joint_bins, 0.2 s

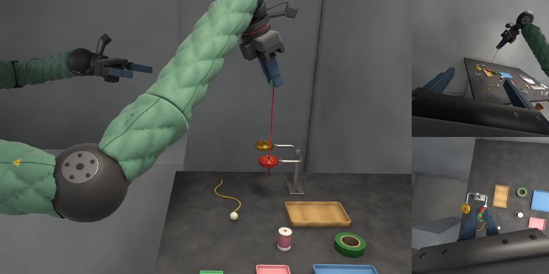R joints 83 8 -52 73 -126 101 33, 972 76 1139, 40 13 -91, 29 -96 0, 19. L joints -21 76 26 142 31 -28 -123, 622 367 1097, 91 -40 -7, -39 -91 10, 110. Torso joints 577. Camera 767 -807 1358, 5 92 -38, 100 -5 0

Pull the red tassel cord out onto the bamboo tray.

132 128 129 127 129 129 127 0 128 128 128 128 128 128 128 255 128
